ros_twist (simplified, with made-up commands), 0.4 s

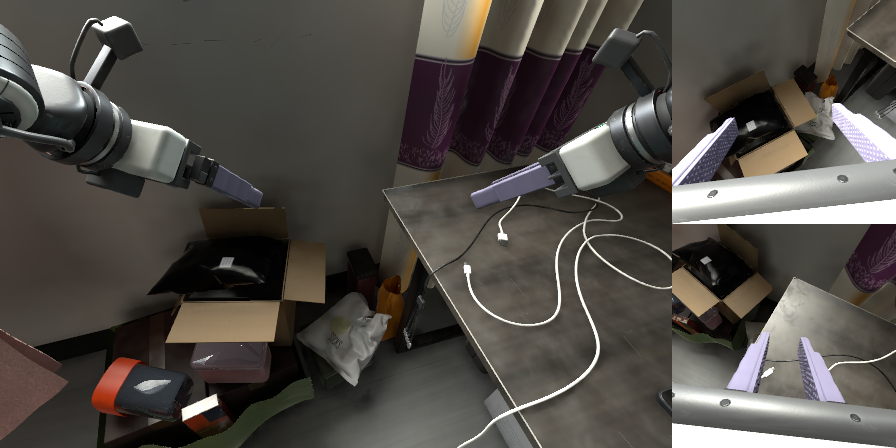R 531 -191 151, 47 40 -79, 64 -77 0, 39. L 494 217 161, 59 -16 -79, -26 -97 0, 128. Base. Head 5 44. Camera 152 7 435, 72 6 -70, 9 -100 0

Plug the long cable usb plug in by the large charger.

right_twist: {linear: {x: 0.000, y: 0.000, z: 0.000}, angular: {x: 0.00, y: 0.00, z: 0.00}}
right_gripper: {position: 0.039}
left_twist: {linear: {x: 0.000, y: 0.000, z: 0.000}, angular: {x: 0.00, y: 0.00, z: 0.00}}
left_gripper: {position: 0.128}
cmd_vel: {linear: {x: 0.155, y: 0.000}, angular: {z: 0.000}}
head: {pan: 0.00, tilt: 0.00}
